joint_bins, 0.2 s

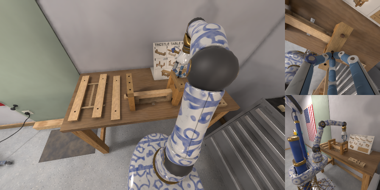R joints 13 16 -9 84 3 80 70, 482 -158 228, 0 0 -100, -5 -100 0, 5, tips 0 -10 146, 9 5 146, -9 5 147. Torso joints 473. Base. Camera 15 140 642, 63 -9 -77, -14 -99 0

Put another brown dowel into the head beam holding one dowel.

128 128 128 130 128 126 128 0 128 128 128 128 128 128 128 128 128 128 128 128 128
